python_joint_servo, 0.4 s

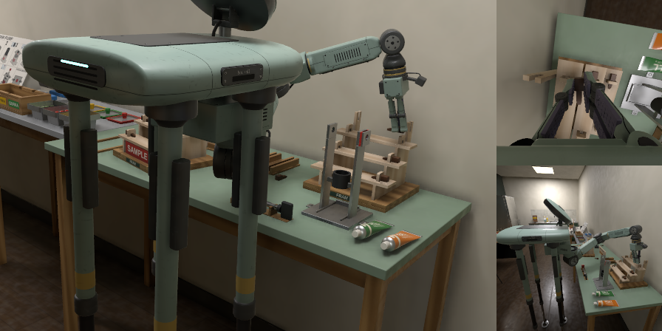R joints -30 112 71 84 70 96 18, 744 -194 228, 13 -19 -97, -98 -18 -9, 15. Torso joints 617. Base. Camera -803 -829 594, 75 58 -31, 62 -78 6
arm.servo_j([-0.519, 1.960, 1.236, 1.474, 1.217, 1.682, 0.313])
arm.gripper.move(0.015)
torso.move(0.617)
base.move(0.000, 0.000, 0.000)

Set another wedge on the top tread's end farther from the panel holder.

arm.servo_j([-0.302, 1.903, 1.325, 1.195, 1.219, 1.736, 0.551])
arm.gripper.move(0.000)
